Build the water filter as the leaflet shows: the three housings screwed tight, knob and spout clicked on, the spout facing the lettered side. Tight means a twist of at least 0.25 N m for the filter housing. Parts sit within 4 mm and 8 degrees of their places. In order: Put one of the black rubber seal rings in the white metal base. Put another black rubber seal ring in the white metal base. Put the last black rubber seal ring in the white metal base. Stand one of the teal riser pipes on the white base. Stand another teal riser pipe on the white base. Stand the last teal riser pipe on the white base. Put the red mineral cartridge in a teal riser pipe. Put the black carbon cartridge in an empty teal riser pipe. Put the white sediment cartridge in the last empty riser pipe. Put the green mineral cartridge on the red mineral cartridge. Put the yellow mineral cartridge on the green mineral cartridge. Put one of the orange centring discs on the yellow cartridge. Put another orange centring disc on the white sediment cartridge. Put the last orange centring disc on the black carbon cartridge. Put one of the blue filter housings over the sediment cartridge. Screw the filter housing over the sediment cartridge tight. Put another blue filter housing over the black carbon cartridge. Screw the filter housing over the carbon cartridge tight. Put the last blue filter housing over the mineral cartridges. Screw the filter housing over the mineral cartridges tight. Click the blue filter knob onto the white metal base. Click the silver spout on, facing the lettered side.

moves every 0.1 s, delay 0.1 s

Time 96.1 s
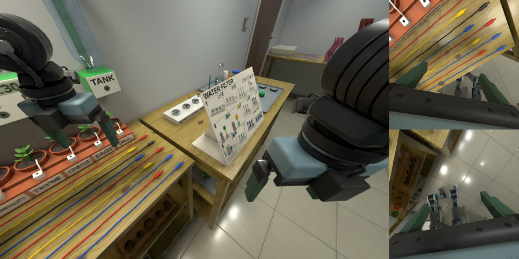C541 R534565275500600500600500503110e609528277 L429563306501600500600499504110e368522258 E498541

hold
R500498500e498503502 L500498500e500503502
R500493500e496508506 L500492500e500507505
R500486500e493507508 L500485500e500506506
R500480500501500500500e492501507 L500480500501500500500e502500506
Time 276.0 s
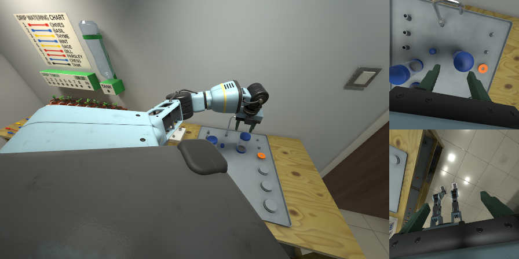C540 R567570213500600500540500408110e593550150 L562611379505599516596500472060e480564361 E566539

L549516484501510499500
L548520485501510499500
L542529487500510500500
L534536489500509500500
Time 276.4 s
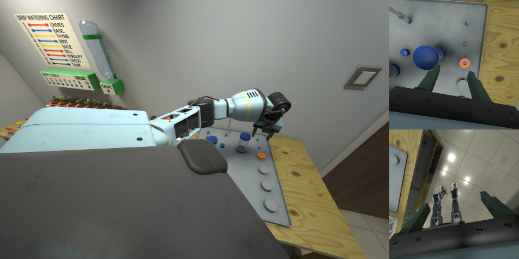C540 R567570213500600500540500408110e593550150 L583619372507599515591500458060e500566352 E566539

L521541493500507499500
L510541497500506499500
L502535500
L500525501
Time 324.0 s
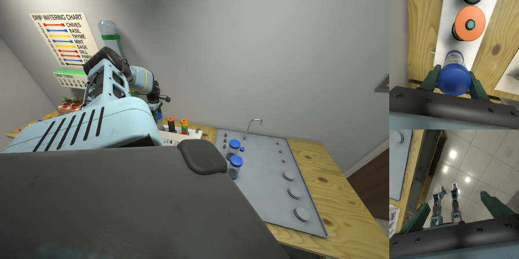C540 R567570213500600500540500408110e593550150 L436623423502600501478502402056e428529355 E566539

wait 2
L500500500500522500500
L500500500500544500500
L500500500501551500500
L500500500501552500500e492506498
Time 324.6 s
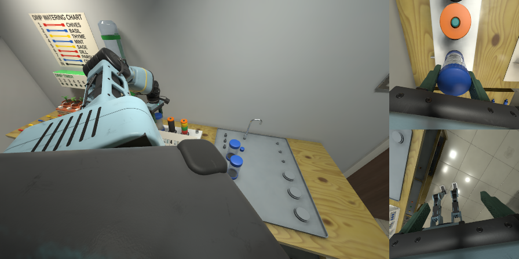C540 R567570213500600500540500408110e593550150 L436623423502600501448502415056e427530355 E566539

L500500500501552500500
L500500500501552500500
L500501500501551500500
L500501500502551500500
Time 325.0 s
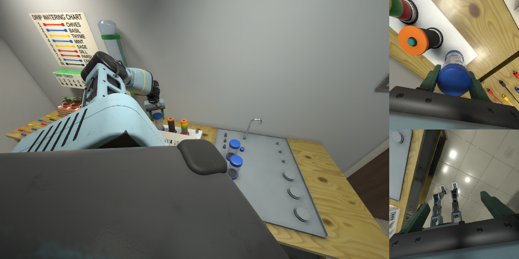C540 R567570213500600500540500408110e593550150 L436623422502600500403502477056e424533354 E566539

L500501500501552500500
L500501500501552500500
L500501500501552500500
L500501500501552500500
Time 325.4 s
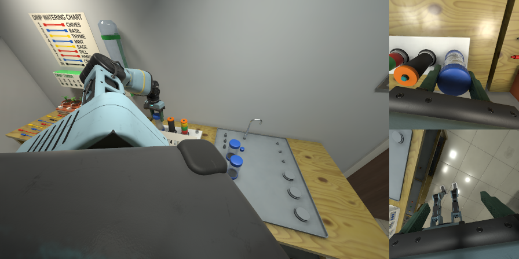C540 R567570213500600500540500408110e593550150 L436623423502600501415501552056e423534354 E566539

L500501500501551500500
L500501500501551500500
L500501500501552501500
L500501500502552501500e495503498
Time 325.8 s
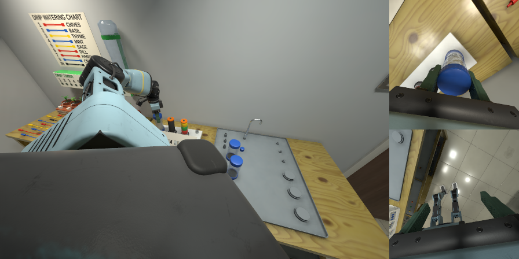C540 R567570213500600500540500408110e593550150 L436623423503600500476500597056e422535354 E566539

L500501500502552500500
L500501500502550500500
L500501500502542500500
L500501500502533500500
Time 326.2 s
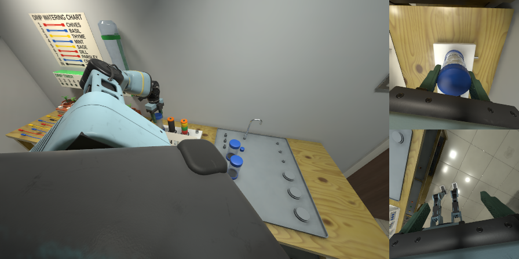C540 R567570213500600500540500408110e593550150 L436624423502600500551499586056e421537353 E566539

L500501500502527500500
L500501500501523499500
L500501499501521499500
L500501499501519500500
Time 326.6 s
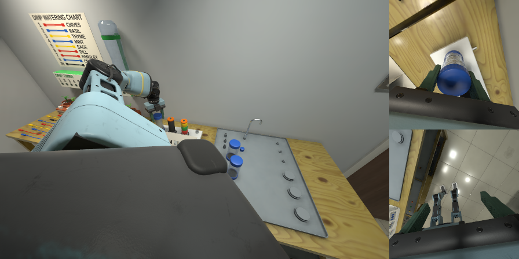C540 R567570213500600500540500408110e593550150 L436624423502600501581498559057e420537353 E566539

L500500499500512500500
hold
hold
L500500500501501500511
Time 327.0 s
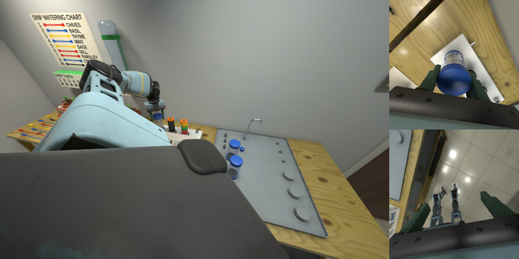C540 R567570213500600500540500408110e593550150 L436624422502600500589498545057e420537353 E566539

hold
hold
hold
hold
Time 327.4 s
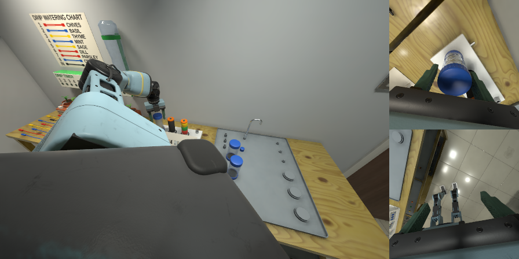C540 R567570213500600500540500408110e593550150 L436624422502600501590498544068e420537353 E566539

hold
L499490500
L499478500
L500470500
L500469500e493491494
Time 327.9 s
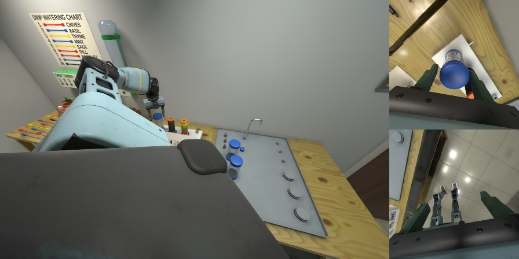C540 R567570213500600500540500408110e593550150 L436618423502600501590498544068e419535352 E566539

L500472500
L500479500
L500488500
hold
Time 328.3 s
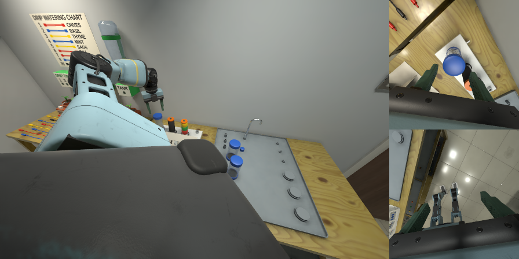C540 R567570213500600500540500408110e593550150 L436607423502600501590498544068e417531350 E566539

hold
hold
B503497500
B511491500
B521483499
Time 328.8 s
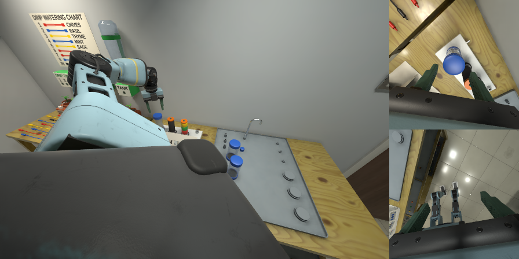C540 R567570213500600500540500408110e594550150 L436607422502600501590498544068e417531349 E566539

B528478499
B528477499
B522482499
B511490499
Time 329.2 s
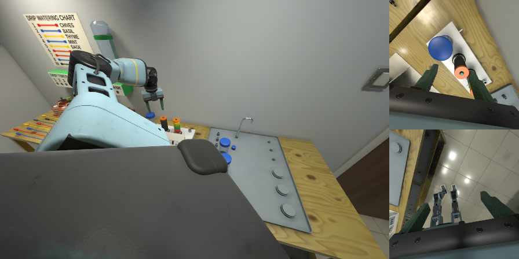C540 R567570213500600500540500408110e592550150 L436606423502600501590498544068e416531350 E566539

hold
hold
hold
hold
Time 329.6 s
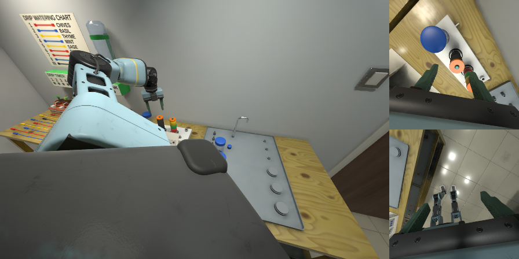C540 R567570213500600500540500408110e594550150 L436607423502600501590498544068e417531350 E566539

hold
hold
hold
hold
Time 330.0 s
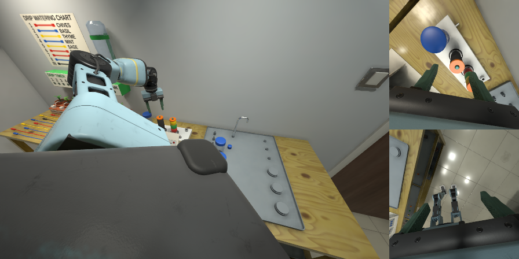C540 R567570213500600500540500408110e593550150 L436606423502600501590498544068e416531350 E566539

hold
L505500493500492500508
L509501486500484500500
L510501483500481500500
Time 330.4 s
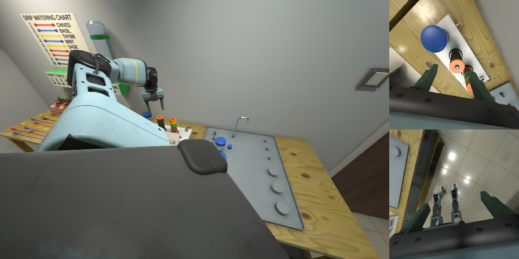C540 R567570213500600500540500408110e593550150 L437607421502600501588498548075e416530349 E566539

L510501483500481500500
L510501484500482500500
L511501484500482500500
L511500484500481500500
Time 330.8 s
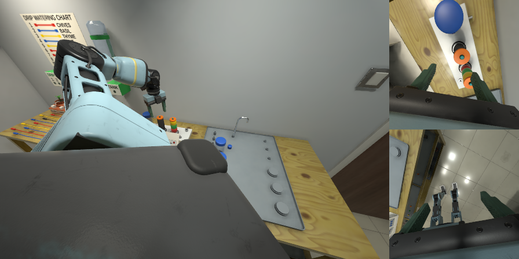C540 R567570213500600500540500408110e594550150 L441607414501600502571498571076e414524346 E566539

L511500484500481500500
L510501483499481500500
L510501483499481500500
L511501484500482499500
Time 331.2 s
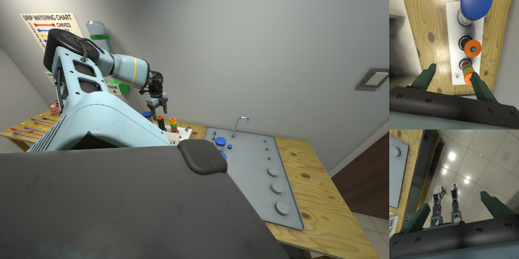C540 R567570213500600500540500408110e593550150 L446607407501600502547498588076e414519344 E566539

L511501484500482499500
L510501484500481500500
L510501484500481500500
L511501484500481500500e502492497
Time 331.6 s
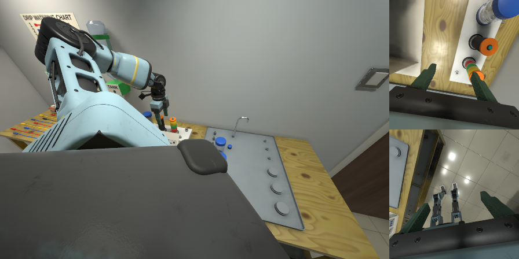C540 R567570213500600500540500408110e594550150 L451608400501600502521498598076e416514342 E566539

L511501484500481500500
L511500484500482500500
L512501484500482500500
L513501485499481500500
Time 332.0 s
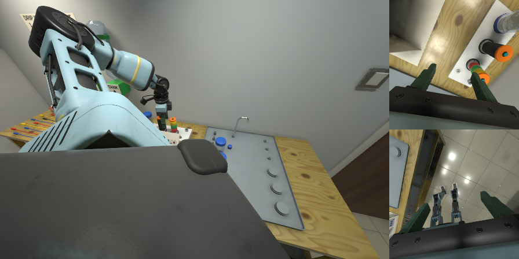C540 R567570213500600500540500408110e594550150 L456608393500600502492498600076e417509341 E566539

L513501486499481500500
L513501486500482500500
L514501487500482500500
L515501487500481499500
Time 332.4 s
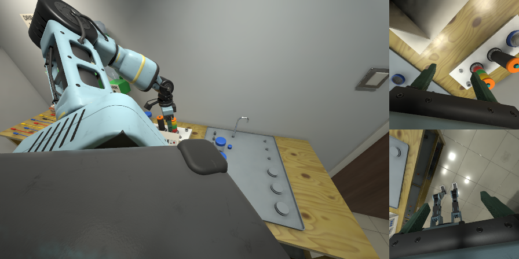C540 R567570213500600500540500408110e594550150 L461609386500600501464499593076e421505340 E566539

L515501488500481499500
L515501488500481500500
L516501489500481500500
L517501490500482500500
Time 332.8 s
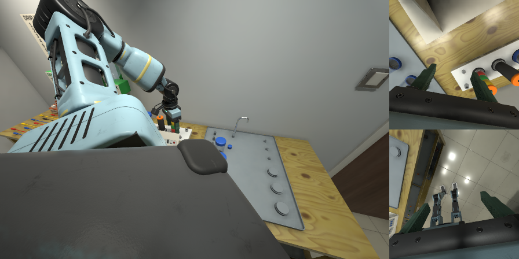C540 R567570213500600500540500408110e594550150 L468609381500600501439499579076e426502341 E566539

L517501491500482500500
L517501491500481500500
L518501492500481500500
L518501493500481500500
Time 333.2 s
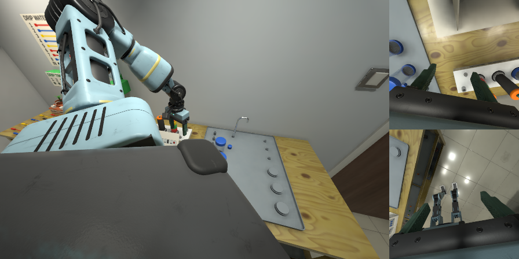C540 R567570213500600500540500408110e594550150 L475610376500600501419499559076e433499342 E566539

L519501494500481499500
L519501495500482499500
L519501496500482500500
L519501497500481500500
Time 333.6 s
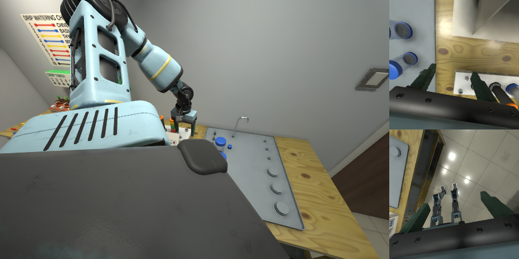C540 R567570213500600500540500408110e594550150 L483610373500600500406500533076e441498344 E566539

L519501497500481500500
L519500498500482500500
L519501498500482499500
L520501499500481499500
